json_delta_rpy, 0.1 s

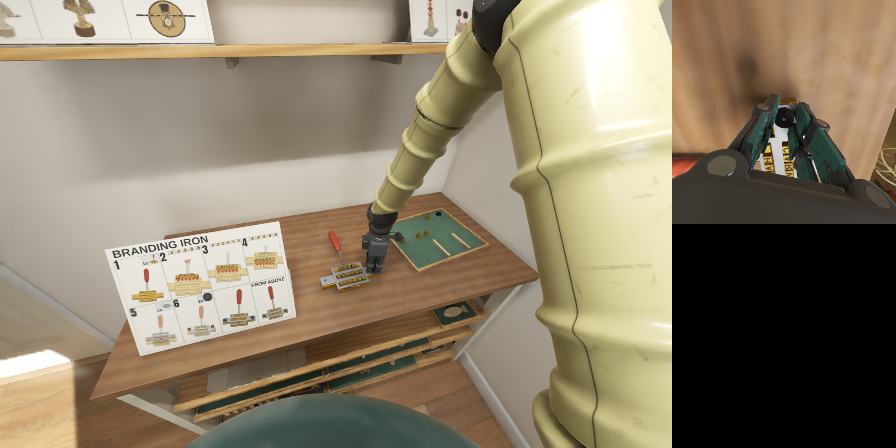R 658 -88 45, 0 0 -100, -100 1 0, 23. Base. Camera 135 6 664, 77 6 -64, 7 -100 0

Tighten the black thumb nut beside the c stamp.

{"arm": {"grip": 0.10}}
